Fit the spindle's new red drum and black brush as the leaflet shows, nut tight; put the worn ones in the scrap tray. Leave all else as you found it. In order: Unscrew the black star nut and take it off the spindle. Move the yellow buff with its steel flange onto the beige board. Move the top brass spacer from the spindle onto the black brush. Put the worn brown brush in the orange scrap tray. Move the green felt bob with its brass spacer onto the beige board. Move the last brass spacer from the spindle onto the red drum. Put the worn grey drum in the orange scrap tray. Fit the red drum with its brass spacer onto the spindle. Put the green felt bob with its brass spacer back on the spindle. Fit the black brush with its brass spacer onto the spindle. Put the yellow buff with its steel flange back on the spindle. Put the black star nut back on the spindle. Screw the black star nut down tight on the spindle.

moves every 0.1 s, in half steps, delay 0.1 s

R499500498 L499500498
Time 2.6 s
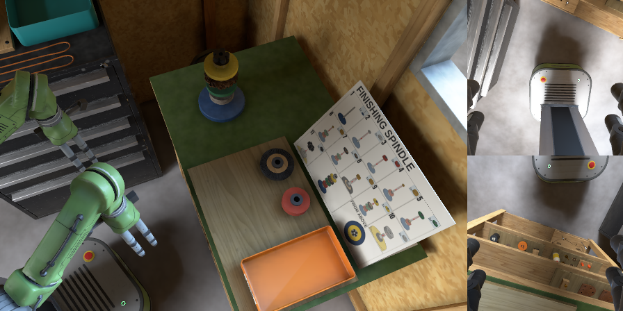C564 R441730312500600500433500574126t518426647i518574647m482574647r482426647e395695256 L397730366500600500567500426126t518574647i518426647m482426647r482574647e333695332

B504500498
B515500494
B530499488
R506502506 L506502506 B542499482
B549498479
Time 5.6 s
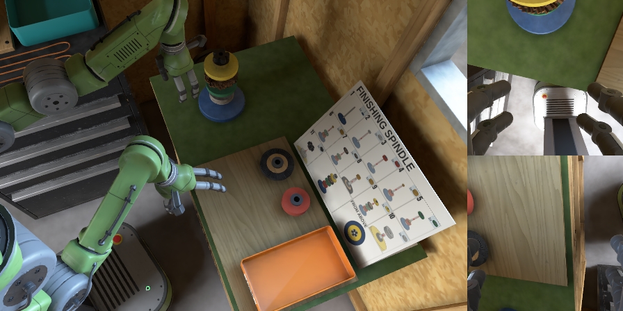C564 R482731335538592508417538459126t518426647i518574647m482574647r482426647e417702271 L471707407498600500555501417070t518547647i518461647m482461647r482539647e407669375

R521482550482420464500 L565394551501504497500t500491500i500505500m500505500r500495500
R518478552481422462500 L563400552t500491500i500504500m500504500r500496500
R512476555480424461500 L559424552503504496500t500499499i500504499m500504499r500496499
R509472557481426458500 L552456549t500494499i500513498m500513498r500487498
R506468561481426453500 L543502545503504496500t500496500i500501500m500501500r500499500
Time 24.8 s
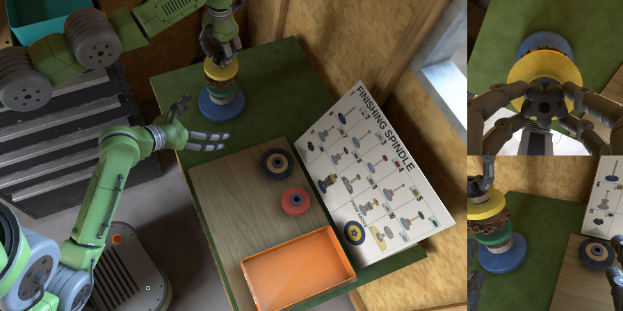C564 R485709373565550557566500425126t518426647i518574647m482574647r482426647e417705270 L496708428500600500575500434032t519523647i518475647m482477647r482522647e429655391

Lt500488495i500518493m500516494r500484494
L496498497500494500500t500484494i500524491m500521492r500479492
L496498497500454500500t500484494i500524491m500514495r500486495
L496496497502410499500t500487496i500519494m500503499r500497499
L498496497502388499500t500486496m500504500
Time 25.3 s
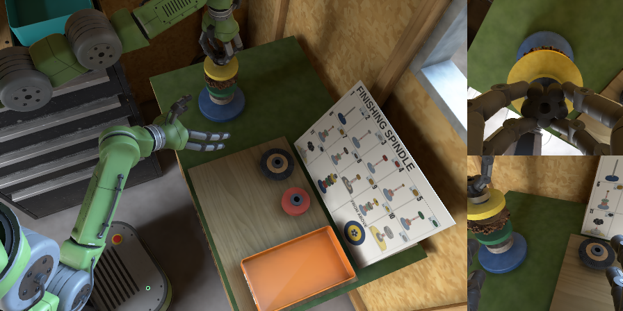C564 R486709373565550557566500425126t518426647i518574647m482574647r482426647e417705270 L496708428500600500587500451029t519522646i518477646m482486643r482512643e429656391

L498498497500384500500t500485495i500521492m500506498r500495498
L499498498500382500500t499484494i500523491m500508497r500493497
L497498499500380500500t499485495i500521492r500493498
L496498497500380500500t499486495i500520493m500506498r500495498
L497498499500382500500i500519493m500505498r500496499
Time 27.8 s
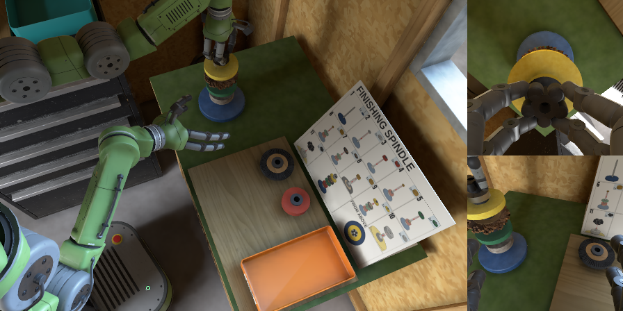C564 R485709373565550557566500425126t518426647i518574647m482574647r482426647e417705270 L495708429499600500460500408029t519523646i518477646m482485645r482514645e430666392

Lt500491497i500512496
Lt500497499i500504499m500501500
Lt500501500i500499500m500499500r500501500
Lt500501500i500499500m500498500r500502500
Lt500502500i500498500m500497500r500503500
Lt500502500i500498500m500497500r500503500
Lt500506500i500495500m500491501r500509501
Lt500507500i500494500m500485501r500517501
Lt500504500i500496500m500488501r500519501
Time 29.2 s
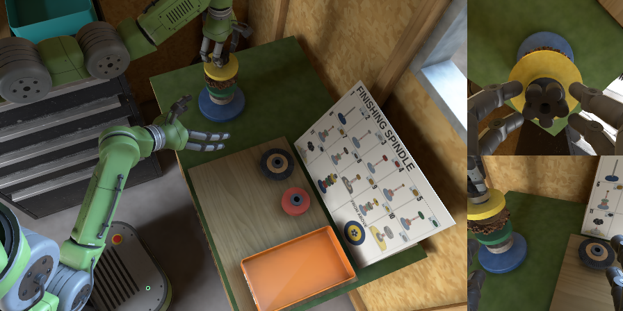C564 R485709373565550557566500425126t518426647i518574647m482574647r482426647e417705270 L496708428500600500434500425045t518531647i518470647m482470646r482532647e430665392

L497498499500618500500
L496498497500620500500
L496498497500618500500
L496498497500618500500
L496498497500618500500
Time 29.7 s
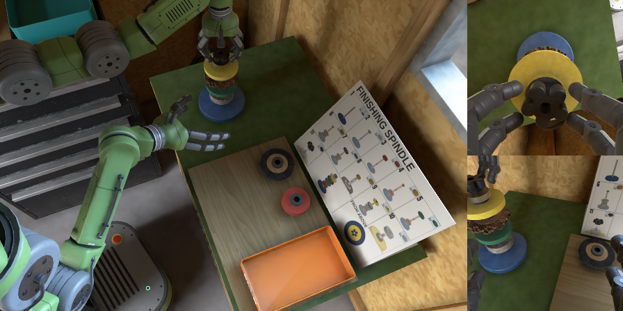C564 R485709373565550557566500425126t518426647i518574647m482574647r482426647e417705270 L496708429500600500402500519045t518531647i518470647m482470646r482531646e430664392

L497498499500618500500
L499498498500618500500
L498498497500618500500
L497498495500618500500
L497498495500618500500
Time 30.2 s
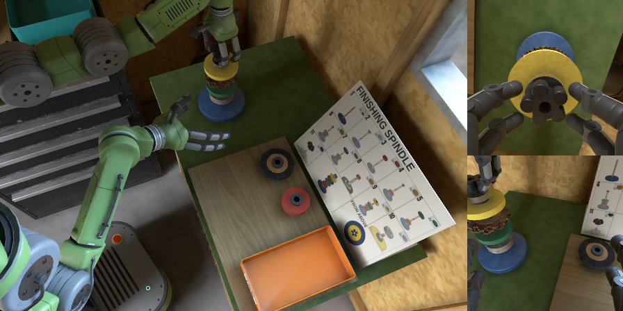C564 R485709373565550557566500425126t518426647i518574647m482574647r482426647e417705270 L496708429500600500467500595045t518531647i518470647m482470646r482531646e430662392

L495498496500618500500
L496498497500618500500
L496498497500618500500
L496498497500618500500
L495500496500618500500
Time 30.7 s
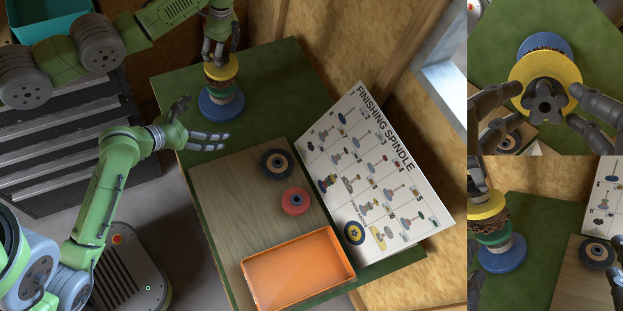C564 R485709373565550557566500425126t518426647i518574647m482574647r482426647e417705270 L496708428499600500566501575045t518531647i518470647m482470646r482531646e430658391

L495498496499618498500
L495498498499618498500
L495496498500618500500
L495498498502618499500
L496498497501616497500
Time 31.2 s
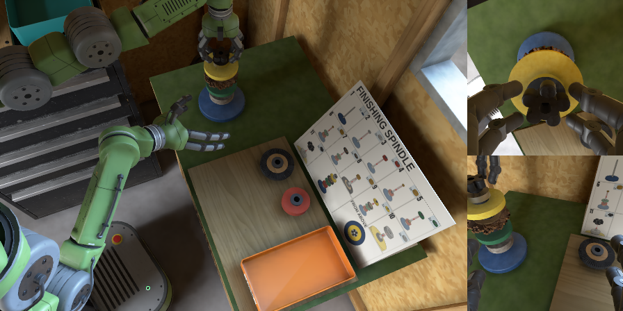C564 R485709373565550557566500425126t518426647i518574647m482574647r482426647e417705270 L496708428500600500598500480045t518531647i518470647m482470646r482531646e428653390

L495500498500610500500
L495498498500572500500
L496498497
hold
hold
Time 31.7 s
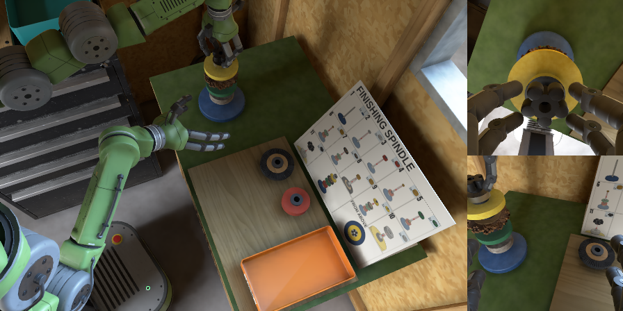C564 R485709373565550557566500425126t518426647i518574647m482574647r482426647e417705270 L495708428500600500575500434045t518531647i518470647m482470646r482531646e428650390

L497498499500500500500t500494500i500505500m500505500r500495500
Lt500490500i500510500m500510500r500490500
Lt500496499i500507499m500506499r500494499
Lt500499500i500501500m500501500r500499500
Lm500503500r500497500
Lt500494499i500508498m500507499r500493499
Lt500489497i500515496m500514496r500487496
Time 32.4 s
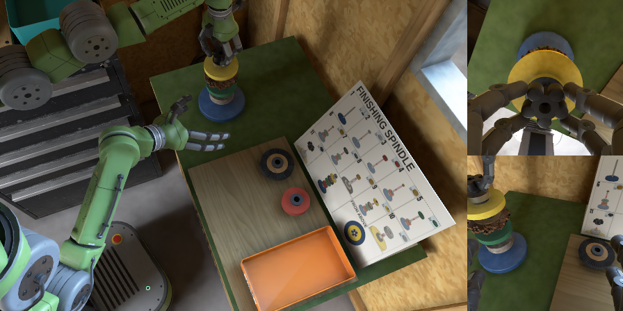C564 R485709373565550557566500425126t518426647i518574647m482574647r482426647e417705270 L495708428500600500575500434034t518525647i518475646m482477646r482523646e428650390

Li500514496
Re501498502 L496498497500474500500t500489496i500516495m500508497r500492497e503516501
L498498497500430500500t500488496i500517494r500496499
L498498497500396500500i500518494
L498498497500384500500t500487495i500519493m500506498r500496499
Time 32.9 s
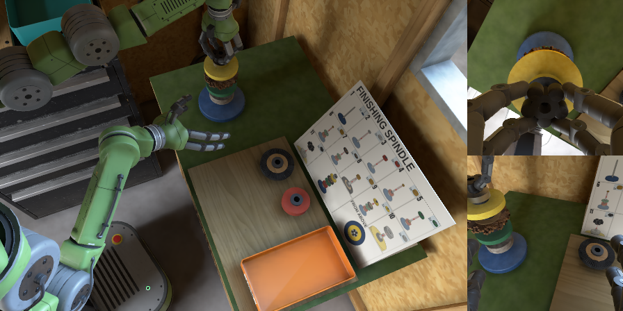C564 R485709373565550557566500425126t518426647i518574647m482574647r482426647e417705270 L496708428500600500587500451030t518523646i518477646m482486644r482514643e428653391

L498498497500382500500t500485495i500521492m500508497r500494498
L499498498500382500500t500483494i500523491m500510496r500492497
L499498498500382500500
L497498499501382502500r500493498
L497498499501382502500t500485495i500522492r500494498
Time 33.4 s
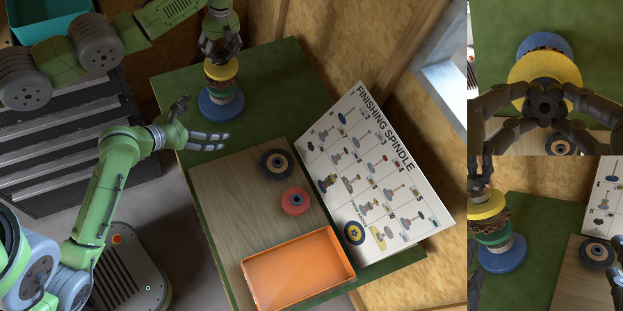C564 R485709373565550557566500425126t518426647i518574647m482574647r482426647e417705270 L496708428500600500581500559029t518522646i518477646m482486644r482513643e430660391

L497496499500382500500m500508497
L496498497500382500500
L496498497500382500500t500486495i500521492r500495499
L497498499500382500500
L496498497500382500500m500507498r500496499
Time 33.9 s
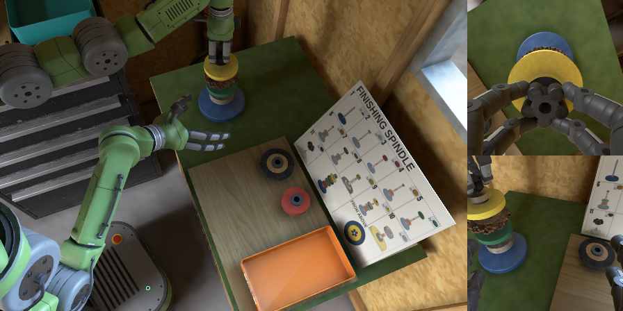C564 R485709373565550557566500425126t518426647i518574647m482574647r482426647e417705270 L496708428500600500489500599029t518523646i518478646m482486644r482513644e430663392

L495498498500382500500m500506498
L496498497500382500500
L496498497500380500500t500486495i500520493m500505498r500496499
L495498498500382500500
L495498498500382500500
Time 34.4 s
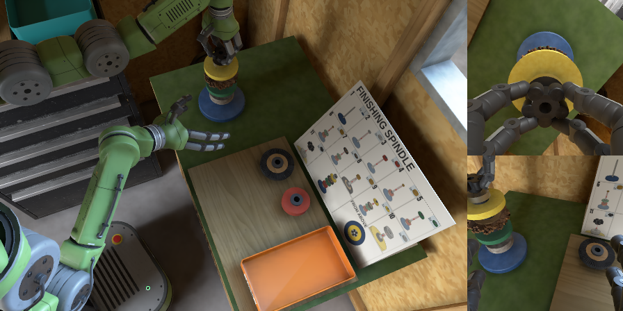C564 R485709373565550557566500425126t518426647i518574647m482574647r482426647e417705270 L496708429500600500408500540029t518523646i518478646m482486644r482513644e431664392

L496498497500382500500
L495498496500382500500r500497499
L495498496500382500500
L495498496500380500500
L495498496500380500500
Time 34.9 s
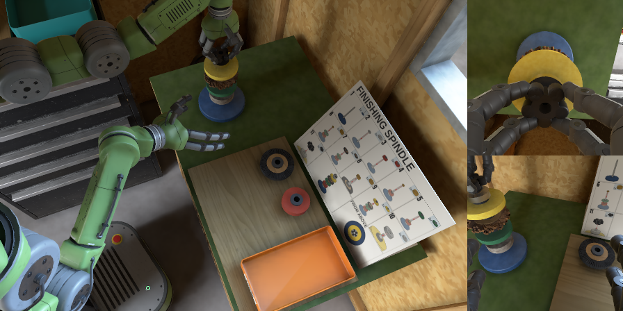C564 R485709373565550557566500425126t518426647i518574647m482574647r482426647e417705270 L496708429499600500413500450029t518523646i518478646m482486644r482514644e431665392

L495498496500406500500
L496498497501452497500
hold
L496498497500500500500
Lt500485495i500521492m500505499
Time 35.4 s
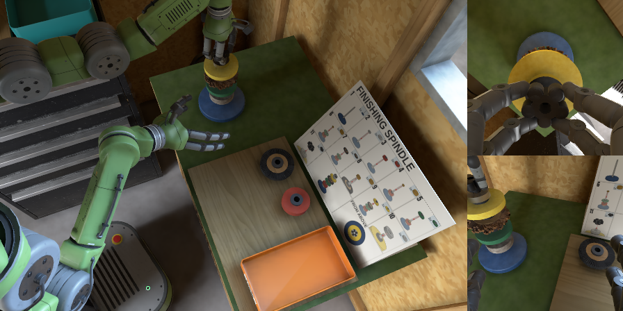C564 R485709373565550557566500425126t518426647i518574647m482574647r482426647e417705270 L495708429500600500461500408029t518523646i518478646m482486644r482514644e430666392

L498498497500500500500
hold
Lt500486495i500520493m500504499r500498500
Lt500493498i500510497m500502499r500499500
Lt500500501i500501500m500501500r500499500
L496498497t500501500i500499500m500499500r500501500
Lt500501500i500499500m500498500r500502500
Lt500502499i500498500m500497500r500503500
Lt500503500i500498500m500497500r500504500
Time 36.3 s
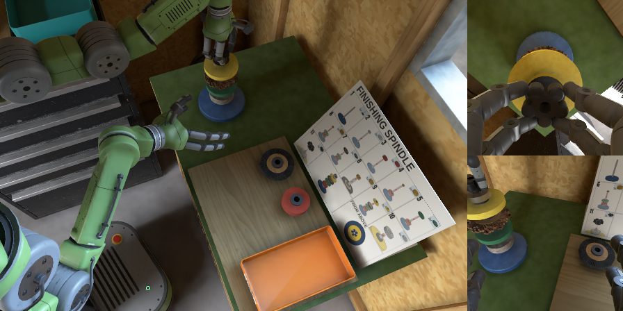C564 R485709373565550557566500425126t518426647i518574647m482574647r482426647e417705270 L495708429500600500460500408035t518526646i518475646m482484644r482515644e430665392

Lt500507500i500493500m500486502r500514502
Lt500505500i500495500m500483502r500517502
Lt500502500m500483502r500518502
Lm500494501r500508501
L496498497500526500500m500500501r500501501
L496498497500572500500m500502500r500497500
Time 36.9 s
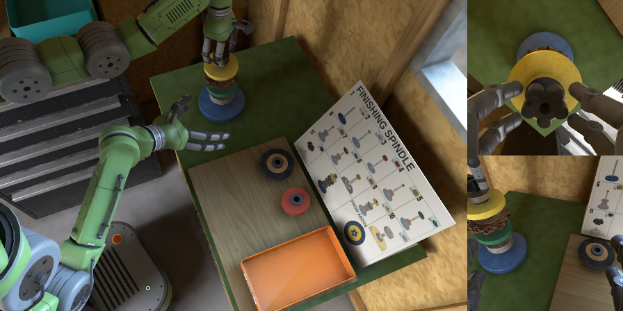C564 R486709373565550557566500425126t518426647i518574647m482574647r482426647e417705270 L496708428500600500459500409045t518530647i518470647m482467647r482534646e430665392

L495498496500608500500m500502500
L495498496500620500500
L494500497500624500500
L495500498500624500500
L495498498500622500500
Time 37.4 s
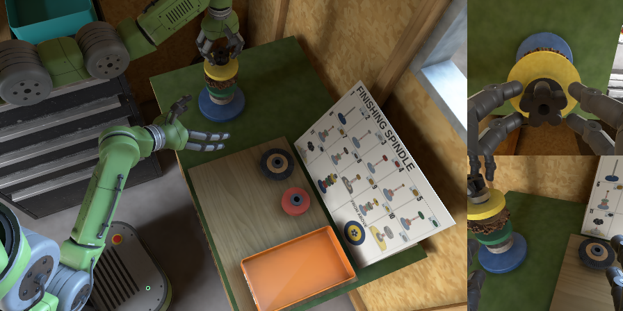C564 R485709373565550557566500425126t518426647i518574647m482574647r482426647e417705270 L495708428500600500402500481045t518530647i518470647m482469647r482531646e430666392

L496498497500622500500
L496498497500622500500
L495500498500624500500
L495498498500622500500
L495498498500622500500e498492501
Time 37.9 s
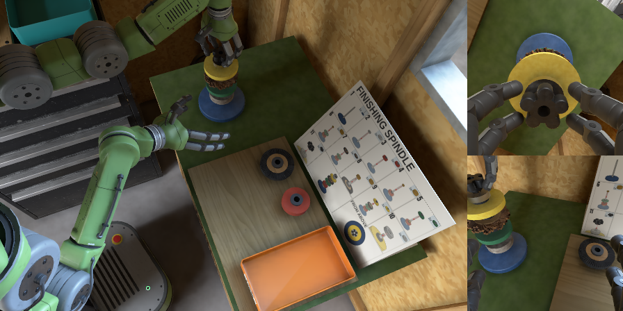C564 R485709373565550557566500425126t518426647i518574647m482574647r482426647e417705270 L495708428500600500438500578045t518530647i518470647m482470647r482531646e429664391

L497498499500622500500
L497498499500624500500
L497500499500622500500
L497498499500622500500
L497498499500622500500
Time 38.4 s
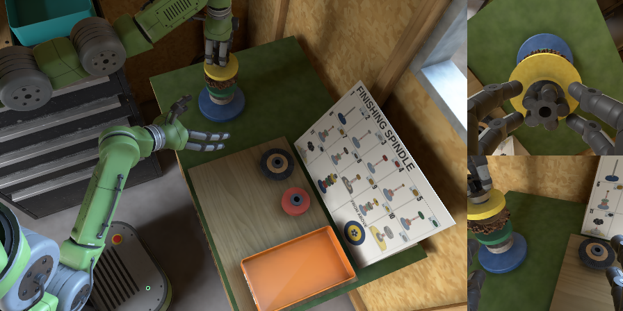C564 R485709373565550557566500425126t518426647i518574647m482574647r482426647e417704270 L495708429500600500530500595045t518530647i518470647m482470647r482531646e429661391

L499498498500624500500
L499500498500622500500
L499500498499622498500
L499498498499622498500e500486500
L499498498500622500500e502494499
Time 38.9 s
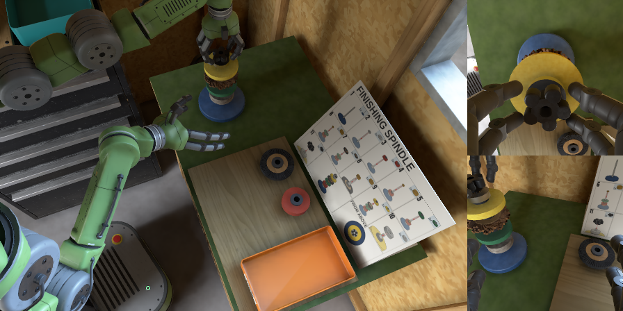C564 R485709373565550557566500425126t518426647i518574647m482574647r482426647e417704270 L496708429499600500598501518045t518530647i518470647m482470647r482531646e429656391

L499498498502622499500e503500501
L499498498499624498500e500498500
L498498497500624500500e500500500
L498498497500622500500
L497500495500596500500e500496500
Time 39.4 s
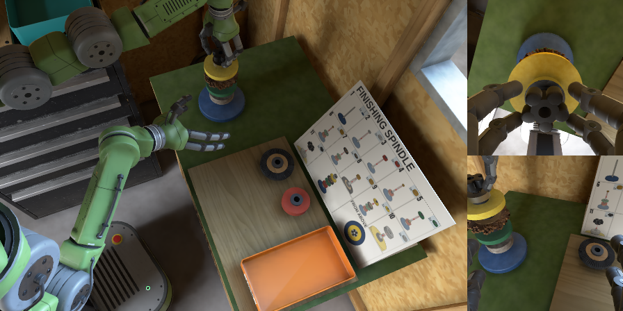C564 R485709373565550557566500425126t518426647i518574647m482574647r482426647e417705270 L496708429500600500552500415045t518530647i518470647m482470647r482531646e429654391

L496498497500550500500
hold
hold
hold
Lt500494500i500505500m500506500r500495500
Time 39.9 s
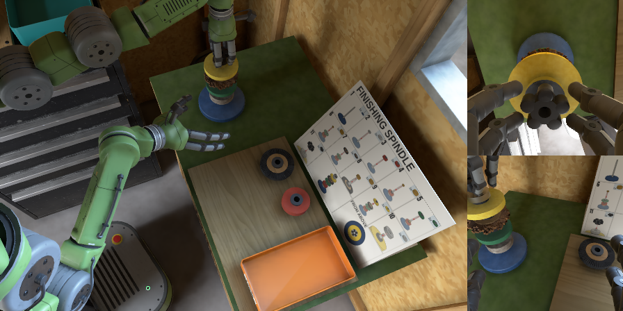C564 R485709373565550557566500425126t518426647i518574647m482574647r482426647e417705270 L496708428499600500522500402045t518530647i518470647m482470647r482531646e429654391

Lt500489500i500511500m500512500r500489500
Lt500488500i500512500m500513500r500488500
Lt500490500i500512500m500511500r500489500
Lt500495500i500505500m500500499r500501500
Lt500499500m500503498r500497499
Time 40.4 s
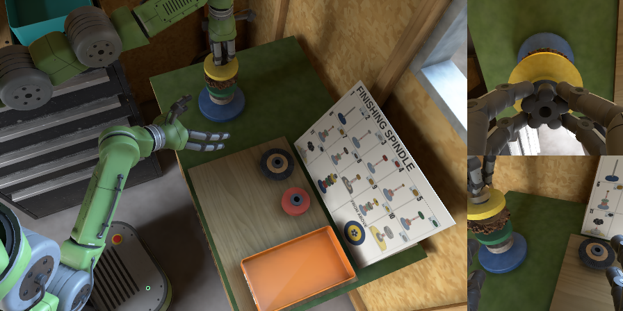C564 R485709373565550557566500425126t518426647i518574647m482574647r482426647e417705270 L496708429499600500522500402018t518516647i518482647m482476648r482524648e429654391

Lt500495498i500508497m500514495r500488496
Lt500490495i500516493m500523492r500480493
hold
Lt500491496m500523492r500479493
L496496497499474498500t500490496i500513495m500525491r500477492
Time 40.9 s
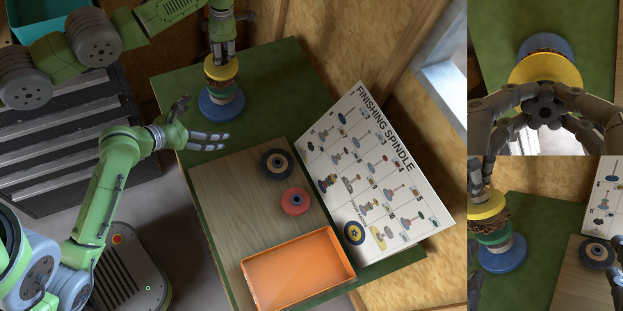C564 R486709373565550557566500425126t518426647i518574647m482574647r482426647e417705270 L496708429499600500522500402011t519513645i518487645m482477647r482523647e429654391

L496496497499428498500
L496496497502392499500i500514494m500526490r500477491
L496496497502380499500t500489495i500515493m500528489r500475490
L496496497500378500500t500488495i500516493r500474490
L496496497500376500500
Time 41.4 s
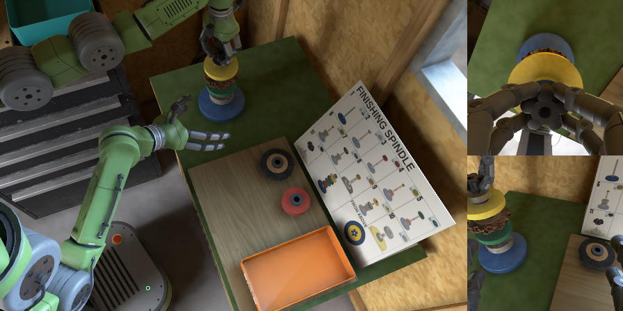C564 R485709373565550557566500425126t518426647i518574647m482574647r482426647e417705270 L496708429500600500583500444010t519513645i518487645m482477647r482522646e429658391

L496496497500376500500
L496496497502378499500
L496496497502378499500
L496496497500378500500
L496496497500376500500
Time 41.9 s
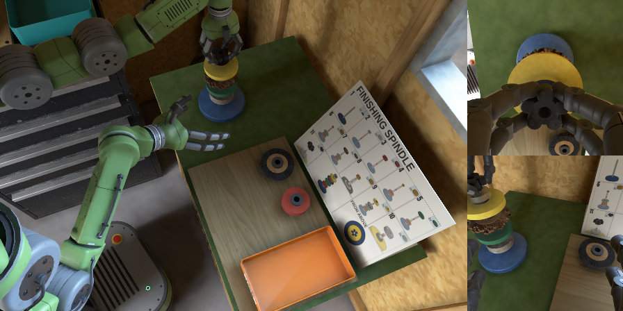C564 R485709373565550557566500425126t518426647i518574647m482574647r482426647e417705270 L496708429500600500588500547010t519513645i518487645m482477647r482522646e430663392

L495496496501376502500
L497496495501378502500
L498498497500378500500
L497496495502378499500
L498496497501376502500
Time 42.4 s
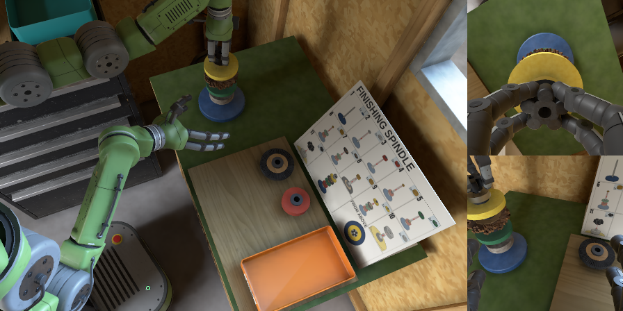C564 R485709373565550557566500425126t518426647i518574647m482574647r482426647e417705270 L495708428500600500488500599010t519513645i518487645m482477647r482522647e430666392

L498498497501376502500
L498498497500376500500
L498496497500378500500
L498498497500378500500
L499498498500378500500
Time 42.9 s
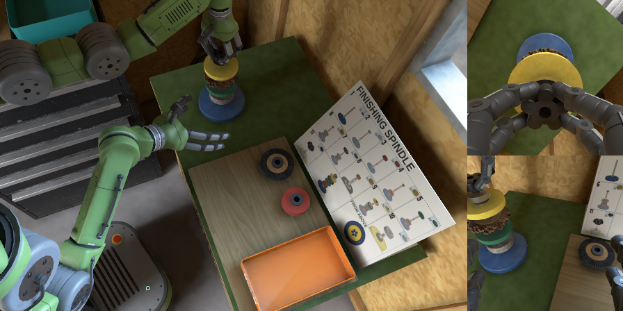C564 R485709373565550557566500425126t518426647i518574647m482574647r482426647e417705271 L496708428500600500407500536010t519513645i518487645m482478647r482522647e431666392

L499498498500376500500
L499498498500376500500
L499498498500376500500
L499498498500404500500i500515494
L496498497500450500500
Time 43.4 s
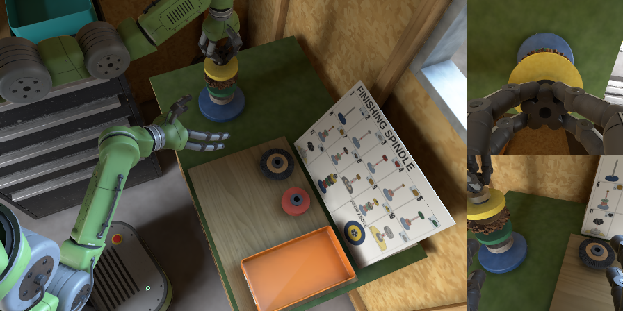C564 R485709373565550557566500425126t518426647i518574647m482574647r482426647e417705271 L496708428499600500421500438010t519513645i518487645m482478647r482523647e431665392

hold
hold
L496494497
L496490497
L496490497
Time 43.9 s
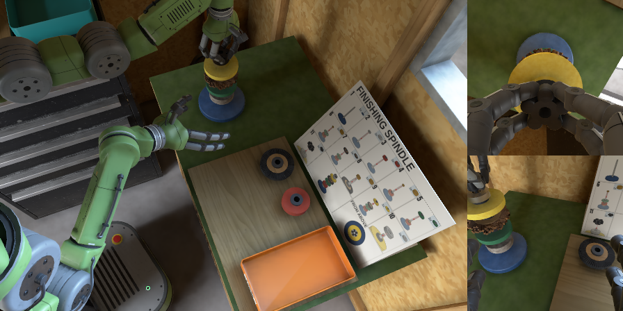C564 R485709373565550557566500425126t518426647i518574647m482574647r482426647e417705270 L496707428500600500425500434010t519513645i518487645m482478647r482522647e431665392

hold
hold
L495478498i500515494m500529488
L493462499
L483460507499504498500
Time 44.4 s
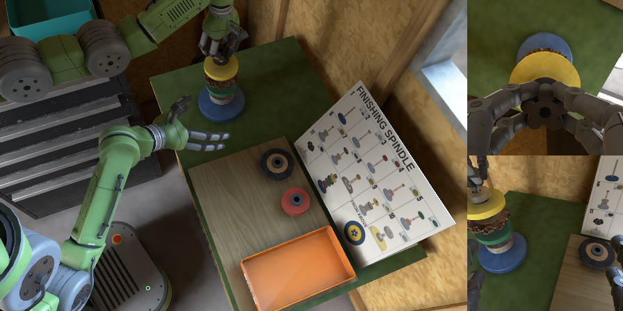C564 R486709373565550557566500425126t518426647i518574647m482574647r482426647e417705270 L496703428500600500425500434010t519513645i518487645m482478647r482522647e431663392

L468476513500512500500
L453498522500520500500
L440518529500526500500
L430530534498532501500
L418538541499538503500
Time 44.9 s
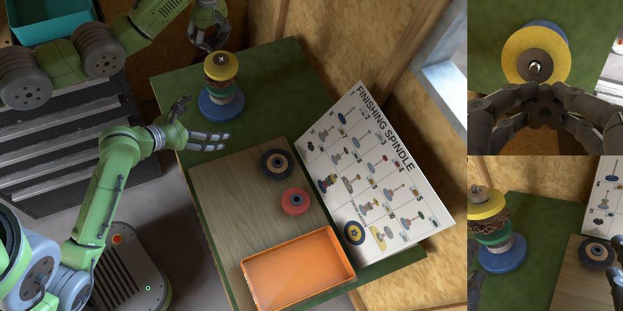C564 R486709373565550557566500425126t518426647i518574647m482574647r482426647e417705270 L485704435500600500414500449010t519513645i518487645m482478647r482522647e424670395

R497496506 L414546543501542502500
R497494523 L416558542500544500500
R497488548 L426568539498546501500
R498480579500498500500 L437578535499546503500
R496476603 L449586528501544502500
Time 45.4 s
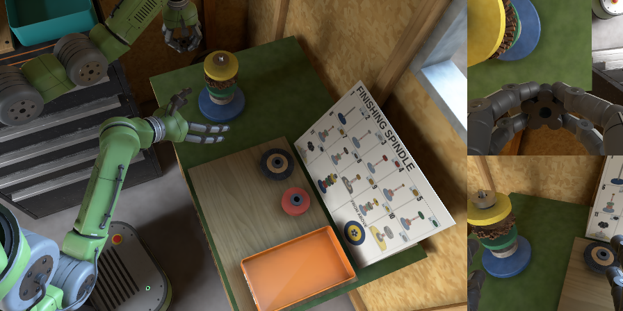C564 R485708380565550557566499425126t518426647i518574647m482574647r482426647e419705275 L467717445500600500402500481010t519513645i518487645m482478647r482522647e413680398

R494472618502496499500 L455596523501544502500
R494472620 L461602520500544500500
R494470616500494500500 L463600516500542500500
R493474598 L467588514500538500500
R494480572 L475568509502530499500
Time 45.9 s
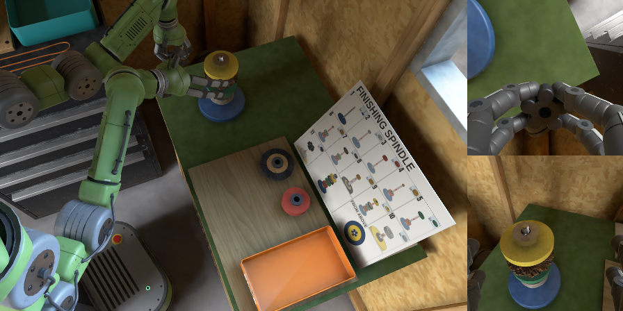C564 R485701413564550558568499427126t518426647i518574647m482574647r482426647e426697306 L456745452499600499403500523010t519513645i518487645m482478647r482522647e403698398

R498488542503498501500 L484542504502518499500
R500494516 L493516499t499489495i501514494r501474489
hold
hold
hold
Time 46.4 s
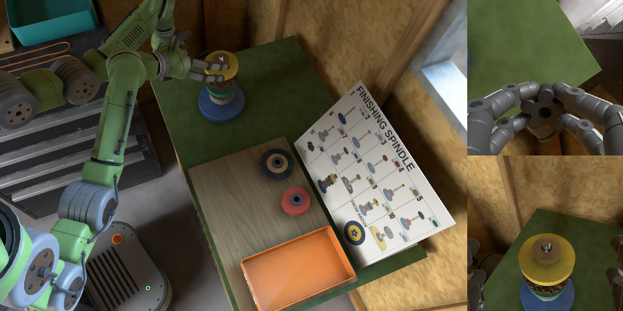C564 R485700418563550559569500427126t518426647i518574647m482574647r482426647e427695311 L454751453500600500405500531010t518513645i518487645m482478647r482522647e402700397

hold
L499498498500502500500
L501498497
hold
hold
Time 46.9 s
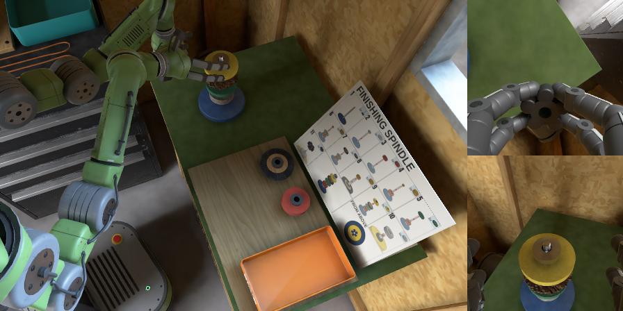C564 R485700419563550560569500427126t518426647i518574647m482574647r482426647e427695311 L454751453500600500405500531010t518513645i518487645m482478647r482522647e402700397

hold
R509510504e505492504 Le500486500
R518526513
R528540521
R533552527
R535548531
